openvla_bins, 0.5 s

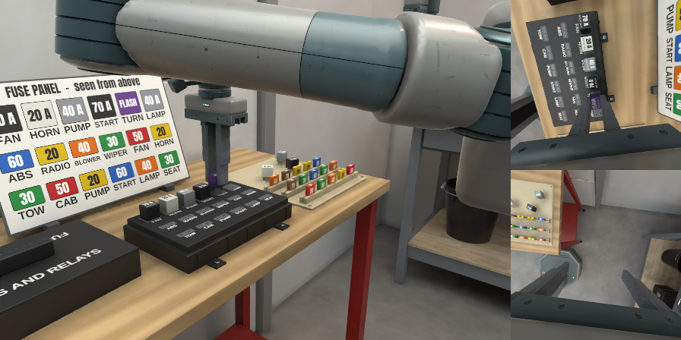R 451 -313 1165, 0 95 30, 65 -23 72, 128. L -80 15 849, -1 95 30, -77 -20 60, 21. Base. Camera 1212, 1 -95 -31

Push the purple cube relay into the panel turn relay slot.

129 128 128 128 128 128 255 128 148 135 128 128 128 1 128 128 128
